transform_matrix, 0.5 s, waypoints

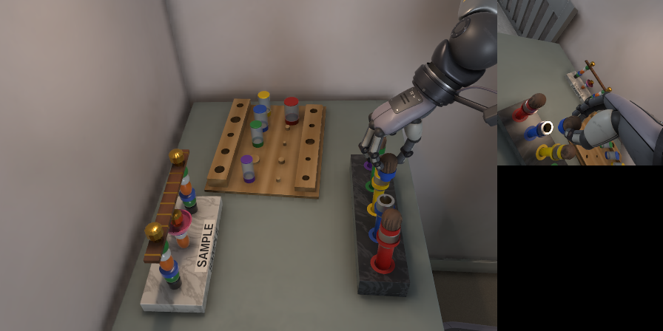R 401 -22 223, 0 -1 -100, 96 26 0, 20, tips 13 22 104, 20 55 105, 6 55 105, -9 36 47. Base. Camera 475 486 687, 21 -70 -68, -98 -19 -10
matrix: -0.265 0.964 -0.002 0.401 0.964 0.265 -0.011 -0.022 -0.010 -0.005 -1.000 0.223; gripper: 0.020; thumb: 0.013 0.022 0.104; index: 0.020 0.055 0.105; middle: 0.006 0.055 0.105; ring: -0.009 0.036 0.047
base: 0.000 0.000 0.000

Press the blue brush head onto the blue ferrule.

matrix: -0.273 0.962 -0.003 0.397 0.962 0.273 -0.006 -0.013 -0.005 -0.005 -1.000 0.195; gripper: 0.006; thumb: 0.014 0.032 0.102; index: 0.019 0.050 0.103; middle: 0.005 0.050 0.103
